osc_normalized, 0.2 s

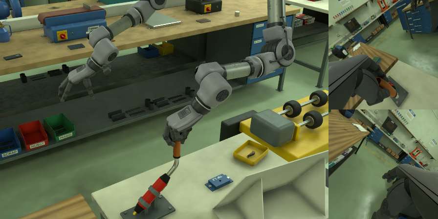R 705 -47 1014, 14 -7 -99, 98 -15 15, 96, tips 15 -12 123, 26 105 124, 5 106 125, -16 106 122, -40 102 103. L 507 398 1016, 1 -8 -100, -97 26 -3, 14, tips 13 -30 124, 21 -59 125, 5 -60 125, -12 -43 56, -28 -40 51. Camera 1009 1249 1685, -41 -77 -49, -88 47 0

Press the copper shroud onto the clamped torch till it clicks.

[0.001, 0.000, 0.000, 0.000, 0.000, 0.000, -1.00, 0.000, 0.000, 0.000, 0.000, 0.000, 0.000, 0.000, 0.000, 0.000, 0.000, 0.000, 0.000, 0.000, 0.000, 0.000, 0.001, 0.000, -0.006, 0.000, -0.001, 0.015, 0.70, -0.025, 0.162, 0.056, 0.006, -0.082, 0.031, 0.000, -0.081, 0.037, 0.000, 0.000, 0.000, 0.000, 0.000, 0.000]
